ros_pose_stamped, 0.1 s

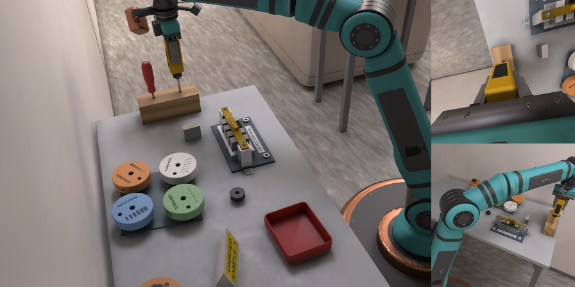R 493 -659 1039, -1 1 -100, 33 94 1, 42. Camera 1033 424 1672, -40 -66 -63, -81 57 -9
pose: {position: {x: 0.4932, y: -0.6594, z: 1.0391}, orientation: {x: -0.168, y: -0.986, z: -0.004, w: 0.006}}
gripper: {position: 0.0418}

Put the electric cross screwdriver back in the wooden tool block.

pose: {position: {x: 0.4931, y: -0.6591, z: 1.0126}, orientation: {x: -0.168, y: -0.986, z: -0.004, w: 0.005}}
gripper: {position: 0.0320}
